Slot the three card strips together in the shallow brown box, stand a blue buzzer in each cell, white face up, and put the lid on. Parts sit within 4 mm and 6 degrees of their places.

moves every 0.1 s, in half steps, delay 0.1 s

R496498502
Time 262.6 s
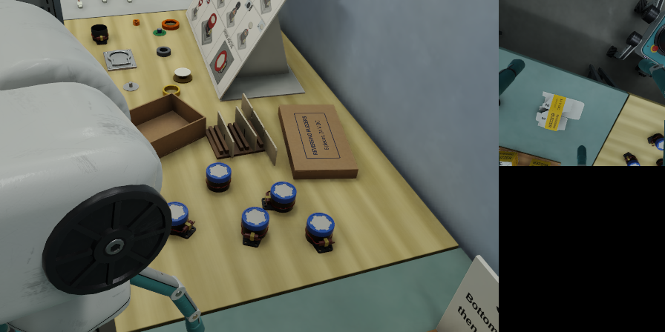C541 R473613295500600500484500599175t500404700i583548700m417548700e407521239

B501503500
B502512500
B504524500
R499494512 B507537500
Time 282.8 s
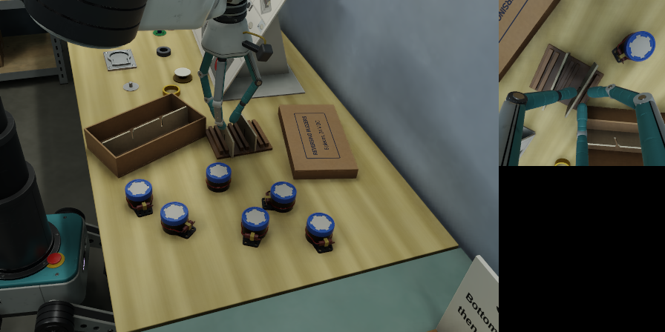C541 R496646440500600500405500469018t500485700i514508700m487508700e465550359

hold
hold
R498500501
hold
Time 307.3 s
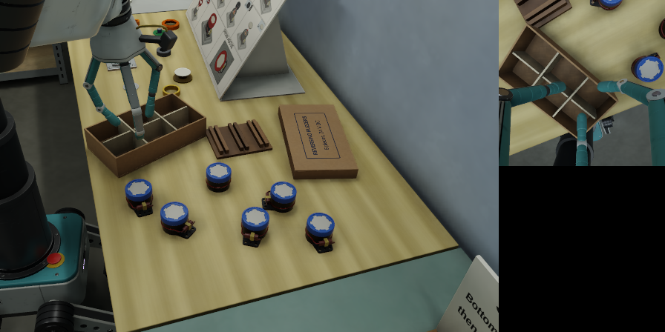C541 R457640425506600508442509419053t500467699i528516699m472516700e449544336

R521492384488430504500
R517496397488436504500
R513502415490446503500
R510512442492462502500e470482478
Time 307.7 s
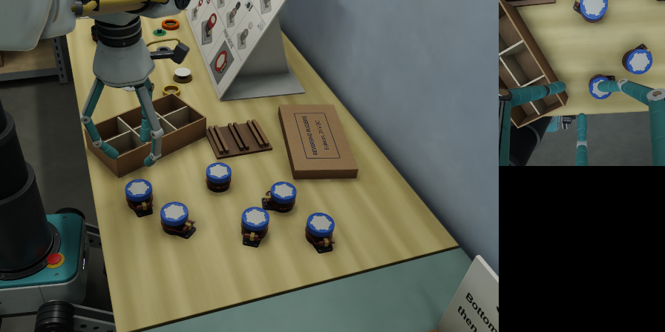C541 R460640405501600503477503403053t500467699i529516699m472516700e436537325

R505518468496478500500
R502514487497490499500
hold
hold
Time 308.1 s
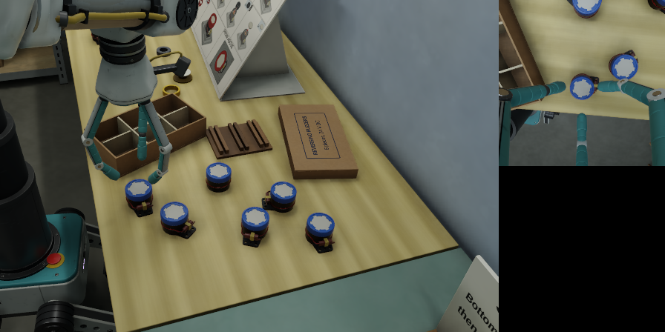C541 R462642399500600500491500400053t500467699i529516699m472516700e433535322

hold
R496506502
R497516504
R496532502
R499544503
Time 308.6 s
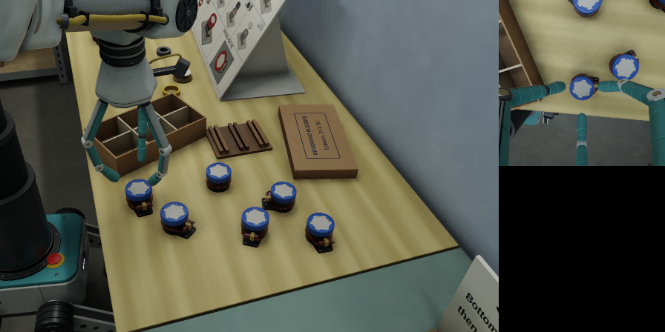C541 R461644399500600500491500400053t500467699i529516699m472516700e433535323

R498542501
R498532501
R498518501
hold
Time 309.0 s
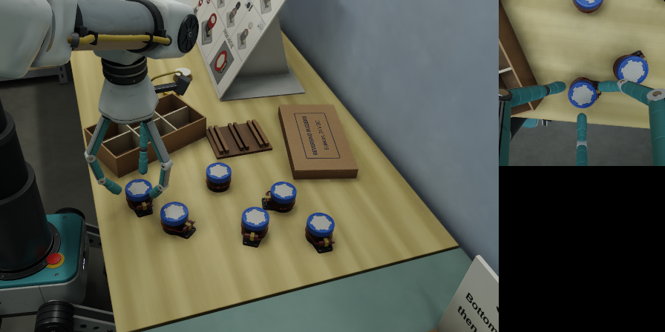C541 R462651399500600500491500400053t500467699i529516699m472516700e435538324

hold
hold
Rt500503500i498499500m503498500
R496498502t500508500i493496500m505497500
Rt500505500i496498500
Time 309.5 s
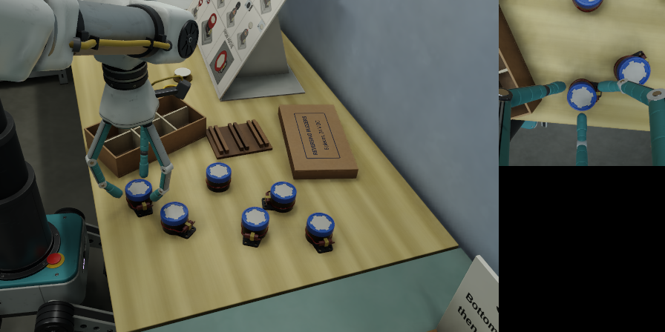C541 R462652399500600500491500400053t500467699i528516699m472516700e435538324

Rt500505500i496498500m505497500
Rt500501500m502499500
Rt500506498i492496498m508495497
Rt500511497i485492496m514492496
Rt500514496i482490494m517490494
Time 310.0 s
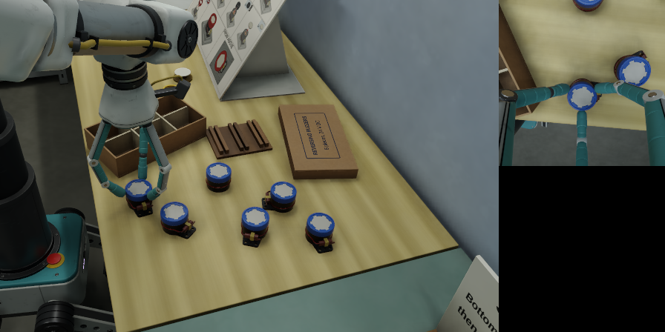C541 R462652399500600500491500400041t500474699i524513699m477513700e435539324

R496496502
R497486504
R499472503t500512497
R499446503m517491495
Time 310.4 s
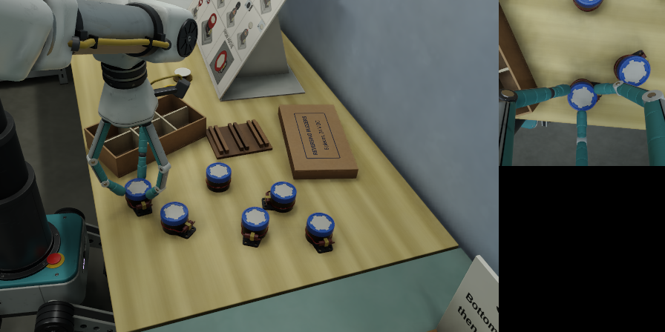C541 R461651399500600500491500400038t500475699i522513699m478513699e435538324

R497426504500504500500
R492424518500524500500
R485440535498550501500
R481464553498570501500
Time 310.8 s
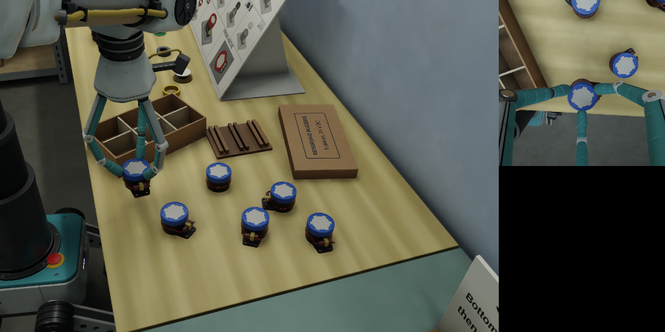C541 R461640400500600500483500401038t500475699i523513699m478513699e433535322

R478482564498582501500e543512529
R477494567500588500500e545514533
R474496566500592500500
R474498566500592500500
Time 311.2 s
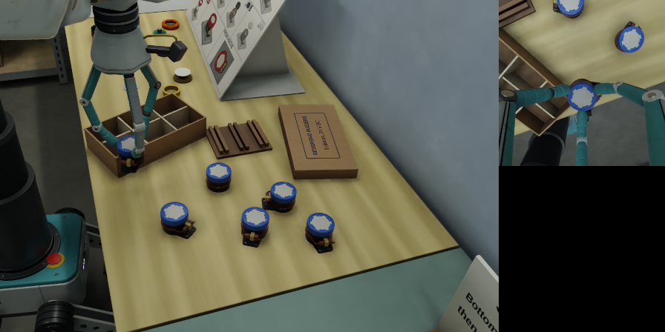C541 R458637410500600500440500420038t500475699i523513699m478513699e440537327

R476498565500590500500
R479500559500582500500
R480502552500570500500
R484508538500550500500
